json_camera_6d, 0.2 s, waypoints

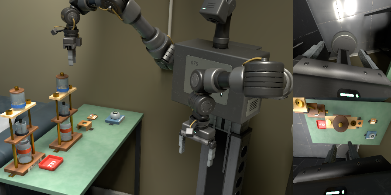R -348 -168 1511, -4 93 37, 4 -36 93, 36. L 176 211 1161, -3 93 37, -74 -27 62, 110. Base. Camera 853, 3 -93 -37
{"right": {"position": [-0.348, -0.168, 1.511], "rotation": [-0.998, -0.053, 0.020, 0.038, -0.364, 0.931], "gripper": 0.036}, "left": {"position": [0.176, 0.211, 1.161], "rotation": [-0.677, 0.251, -0.692, -0.735, -0.275, 0.619], "gripper": 0.110}, "base": [0.000, 0.000, 0.000]}

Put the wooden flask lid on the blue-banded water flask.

{"right": {"position": [-0.334, -0.173, 1.508], "rotation": [-0.999, -0.047, 0.023, 0.039, -0.364, 0.931], "gripper": 0.036}, "left": {"position": [0.175, 0.210, 1.162], "rotation": [-0.677, 0.251, -0.692, -0.735, -0.275, 0.620], "gripper": 0.110}, "base": [0.000, 0.000, 0.000]}
